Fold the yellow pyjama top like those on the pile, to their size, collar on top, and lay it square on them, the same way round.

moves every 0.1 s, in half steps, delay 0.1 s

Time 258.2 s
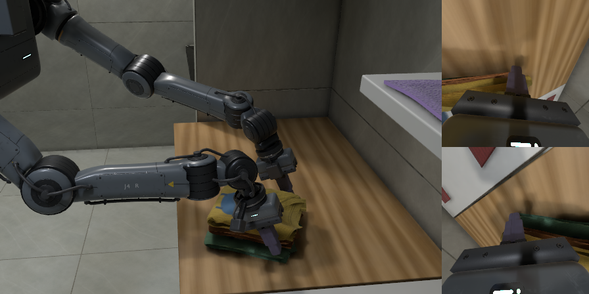C527 R534659442542591492412542521000e422609431 L549658494541590488588457479000e450590542

R497482489 L501484511
R496478491501500498500 L502476509499500498500
R498474493 L501474504
R497476497499500498500 L497474503499500498500
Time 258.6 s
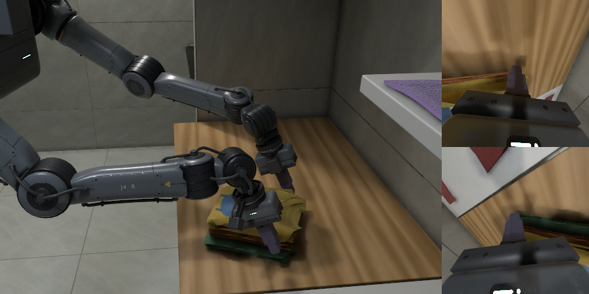C527 R533655440542590493412543521000e421610430 L549655497542590487588457479000e449592544

R500472500499500496500 L497470503499500496500
R500468500499500496500 L499468502499500496500
R500464500497500495500 L498464499499500496500
R502460499498500493500 L498460499498498493500
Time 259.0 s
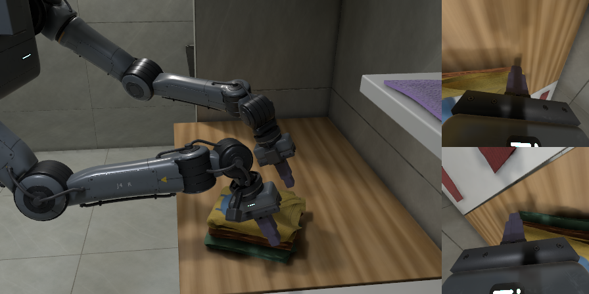C527 R533649439545589492413545520000e420611429 L549649497544589487586454480000e448594547

R502458501498500491500 L498456501498498491500
R499454502498500491500 L498454501498500491500
R501450502498500491500 L497452497498500491500
R504448501499500489500 L497448497498500491500
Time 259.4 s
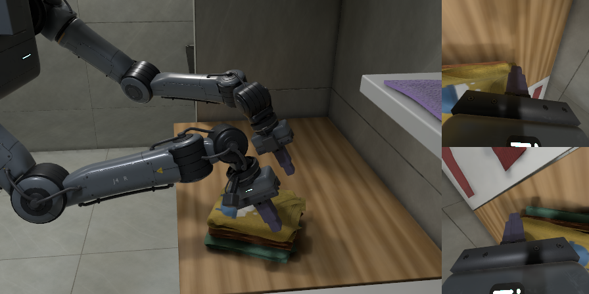C527 R533639439550586491416551519000e419611427 L548639497549586486584449481000e446597550

R504450501499500489500 L499448498497500489500e491514504
R503454503498500491500 L498454499497500489500
R503460505498500491500 L497462497498500493500
R503466503498500493500 L499466498500500494500
